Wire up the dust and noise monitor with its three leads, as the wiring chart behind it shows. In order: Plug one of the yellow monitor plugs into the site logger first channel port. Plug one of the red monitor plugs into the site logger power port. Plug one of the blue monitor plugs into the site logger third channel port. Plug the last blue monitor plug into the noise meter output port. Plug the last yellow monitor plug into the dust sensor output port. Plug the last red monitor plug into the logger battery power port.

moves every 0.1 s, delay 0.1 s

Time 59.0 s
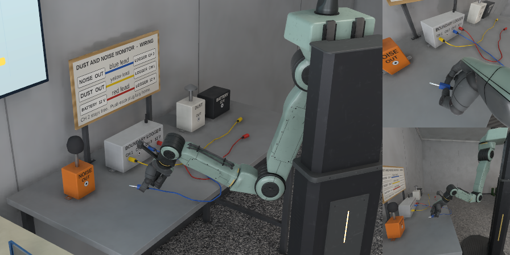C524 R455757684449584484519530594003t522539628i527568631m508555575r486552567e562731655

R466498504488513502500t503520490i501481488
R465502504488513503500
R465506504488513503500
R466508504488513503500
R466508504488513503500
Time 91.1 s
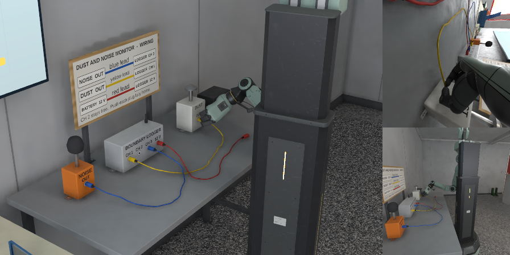C524 R514762843440560554444517419000t523542629i525565631m508554576r486551568e600732762

hold
Rt501517490i503485490
R501500500t500506497i501494497
R500500500t500499500i499500500
Ri499501500
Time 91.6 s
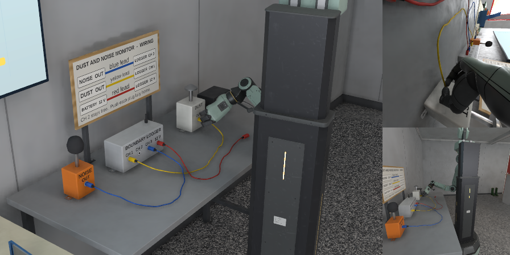C524 R515762843440560553445517419000t523542629i525565631m508554576r486551568e600732762

R502499499t500498500
R505491495t500498500i500502500
R509482491t500496500i500503500
R511480488500502500500t500494500i499508500m500499504r500499504
R511483488500505501500t500493500i499511499m500499507r500499506
R511489491500510501500t499492500i498512499m500500507r500499506
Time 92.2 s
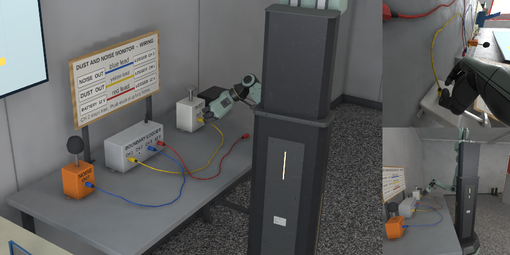C524 R518756839441560554443517419006t523537629i524570631m508554577r487551569e602733759

R512495493500515501500m500500507r500499506
R513498493500517502500t499498500m500499506r500499505
R513498492500517503500t500501500m500499505r500499504
R513497493500517502500
R513498494500518502500
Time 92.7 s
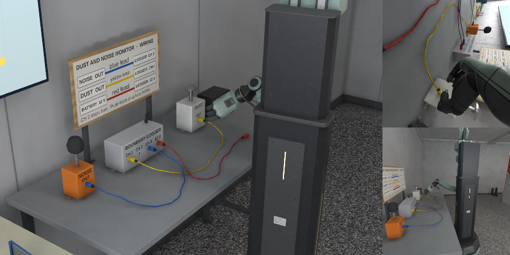C524 R526752835456558568423515437018t522530629i523582630m508552588r487549578e609735744

R512499494501518502500r500500501
R512498494501517502500
R512498494500517502500
R513499494500518502500
R512500494501518502500
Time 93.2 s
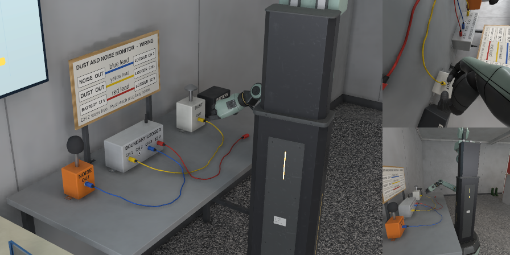C524 R534751833479558579406512467017t522531629i523582630m508552589r487549580e617734730

R512501494501517502500
R512501494500517502500
R512501494500517502500
R512501495500517502500
R513502495500518502500
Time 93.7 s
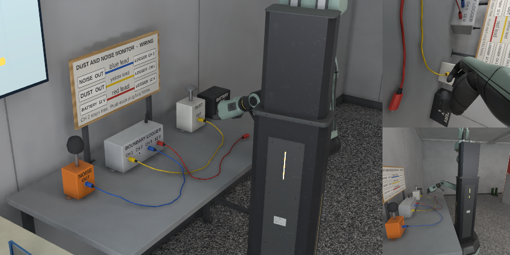C524 R542751830504557582400508500017t522531629i523582630m508552589r487549580e625732724

R512503496501518502500
R512503496501518501500
R513503496500517501500
R512504496500517502500
R512504496500518502500
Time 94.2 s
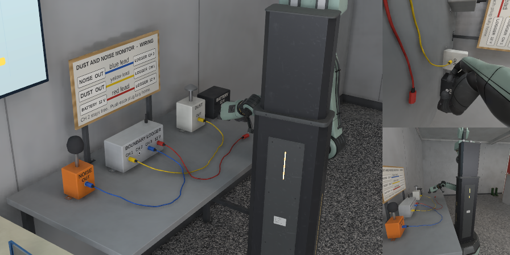C524 R550753827529558576406504533017t522531629i523582630m508552589r487549580e630732726

R512504496500518501500
R513504496500518501500
R513505497500518502500
R511506497500516502500
R509508497499514501500
